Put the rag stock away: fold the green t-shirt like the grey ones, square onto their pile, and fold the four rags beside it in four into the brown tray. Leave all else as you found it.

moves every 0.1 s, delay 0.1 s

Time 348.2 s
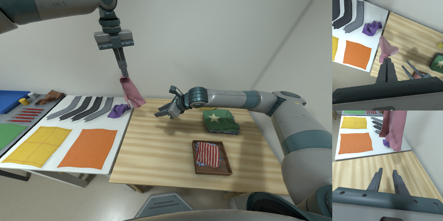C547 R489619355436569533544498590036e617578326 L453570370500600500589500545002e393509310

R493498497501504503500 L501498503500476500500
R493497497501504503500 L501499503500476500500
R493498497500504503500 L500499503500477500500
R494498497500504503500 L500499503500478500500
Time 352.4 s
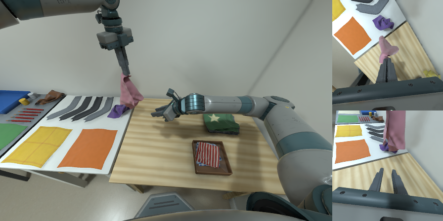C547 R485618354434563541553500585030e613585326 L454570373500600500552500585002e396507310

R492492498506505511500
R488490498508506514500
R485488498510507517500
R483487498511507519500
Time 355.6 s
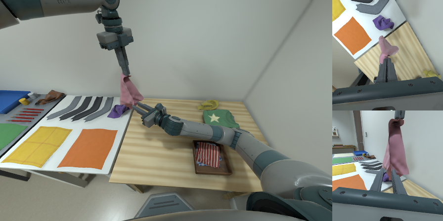C547 R458611362424514563565509576026e591624314 L454570373500600500552500585002e396507310

R491501506e491498505
R493501505
R495500503
R497500502
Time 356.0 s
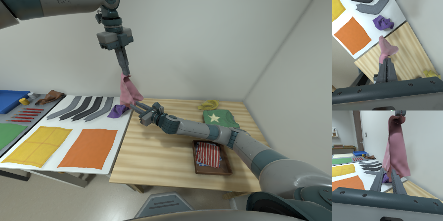C547 R455611364424514563565509576026e588624315 L454570373500600500552500585002e396507310

hold
hold
R500499499
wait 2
R500499499500501500494
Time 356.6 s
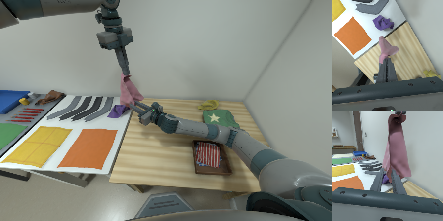C547 R454611365424514563565509576026e587624315 L454570373500600500552500585002e396507310

hold
R500499499500500500494
R501499499500500500494
R501499499500500500494
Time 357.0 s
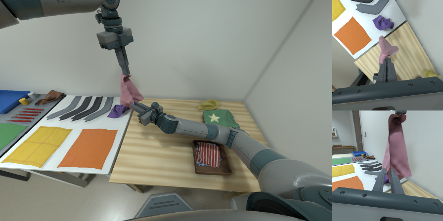C547 R454611365424514564565510575014e587624315 L454570373500600500552500585002e396507310

R501499499500500500495
R500499499500500500496
R500499499500500500497
hold
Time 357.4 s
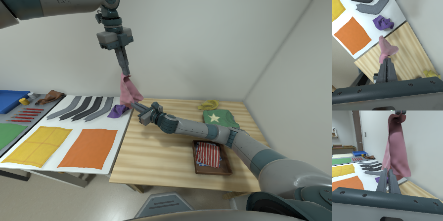C547 R454611365424514564565510575002e587624315 L454570373500600500552500585002e396507310

R501499499500500500497
hold
hold
R500499499500500500504
hold
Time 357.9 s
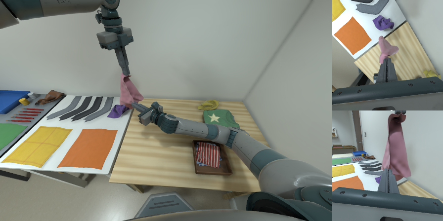C547 R454611365424514564565510575002e587624315 L454570373500600500552500585002e396507310

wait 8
R501499497499500499500 L500499499500499500500
R501499495497500498500 L500500499
R502498493495500497500 L499501500500497500500
R502498491492501496500 L498502500500496500500
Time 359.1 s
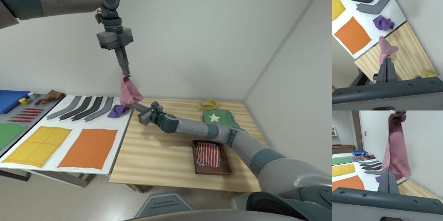C547 R454611364424516563565510575002e587623316 L454570373500600500552500586002e396507310

R503498488489501495500 L496503501500495500500
R504497484487502493500 L496504501500494500500
R505497481485502492500 L495506501500493500500
R505496479484502491500 L495507500500493500500
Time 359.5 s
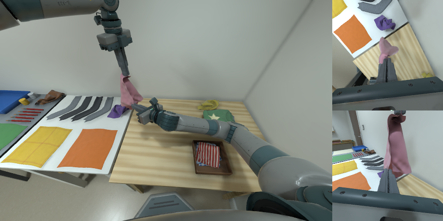C547 R455611360427529562567516572002e585619320 L453571374500600500546500589002e396507310

R505496479483503490500e483474523 L495508499500493500500
R504496478482503490500e479473522 L495508499500492500500
R505496478482504490500e477474521 L495508498500492500500
R505496478483504490500 L495509497500492500500
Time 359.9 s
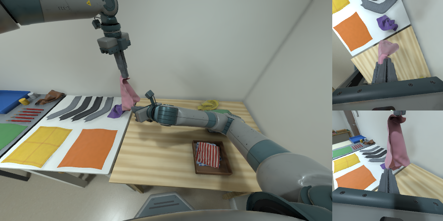C547 R457610353433548556571522566002e580612326 L451574374500600500538500592002e395508310

R505495477483505490500 L495510495500492500500
R504494477484505490500 L495511494500492500500
R504494477484505489500 L496512493500492500500
R503494477484505489500 L497512493500492500500e496502499
